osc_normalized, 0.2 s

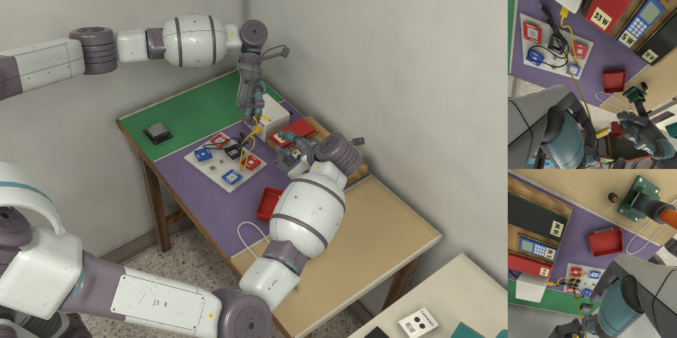R 747 -26 227, 6 100 -7, -29 -5 -96, 13, tips 22 35 153, 23 82 155, 9 55 93. L 727 62 263, -47 -88 4, 30 -11 95, 0, tips 25 -49 134, 28 -64 136, 9 -56 79. Base. Camera 87 -815 1234, 40 55 -74, 82 -58 1

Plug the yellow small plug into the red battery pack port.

[0.025, -0.018, 0.097, 0.045, -0.166, 0.096, 0.79, 0.000, 0.000, 0.000, 0.000, 0.000, 0.000, 0.000, 0.000, 0.000, 0.013, -0.054, 0.005, -0.120, -0.162, -0.090, 1.00, 0.000, 0.000, 0.000, 0.000, 0.000, 0.000, 0.000, 0.000, 0.000, 0.000, 0.000, 0.000]
